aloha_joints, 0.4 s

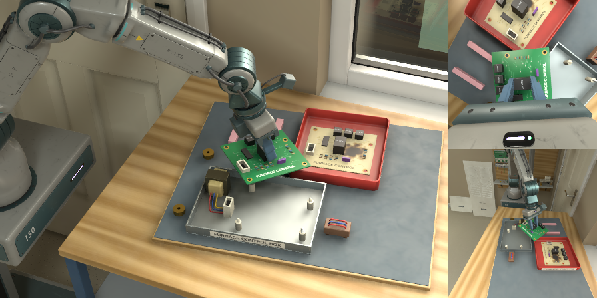R joints -6 31 17 94 -4 43 -25, 606 204 90, 18 18 -97, 73 -68 1, 33. Torso joints 512. Base. Camera 1000 -872 1122, -31 68 -67, 93 37 -5
[-0.099, 0.536, 0.297, 1.646, -0.064, 0.749, -0.438, 0.30, 0.512, 0.000, 0.000, 0.000]

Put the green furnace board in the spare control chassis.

[-0.150, 0.518, 0.125, 1.657, -0.074, 0.669, -0.107, 0.24, 0.512, 0.000, 0.000, 0.000]
